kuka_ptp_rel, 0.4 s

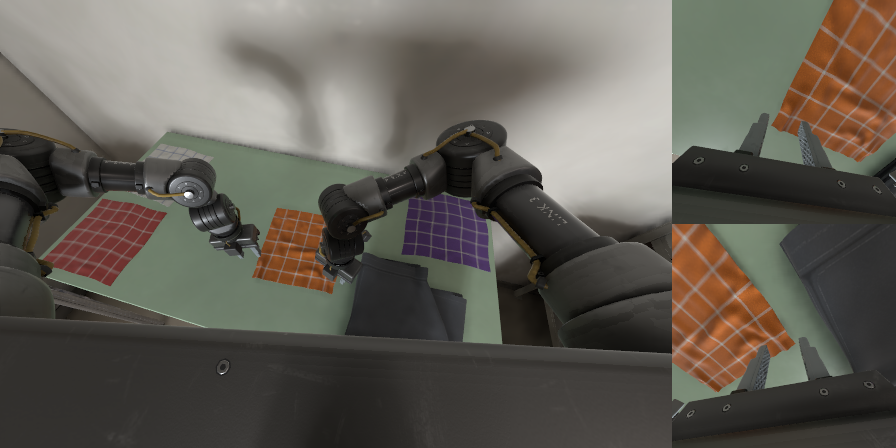R joints 79 -4 -112 107 -70 -19 51, 350 16 878, 1 7 -100, -54 -84 -7, 42. L joints 80 45 -112 117 -62 -17 -15, 402 275 878, -1 -8 -100, 11 -99 8, 42. Torso joints 834. Base. Head 3 58. Camera 119 4 1516, 53 3 -85, 5 -100 0

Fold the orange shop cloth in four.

R: PTP_REL {A1 0.89, A2 1.77, A3 1.83, A4 -0.66, A5 -1.13, A6 1.61, A7 10.02}
R: GRIP(46.6)
L: PTP_REL {A1 1.86, A2 -0.42, A3 0.27, A4 -1.35, A5 -0.56, A6 2.30, A7 11.16}
L: GRIP(46.7)
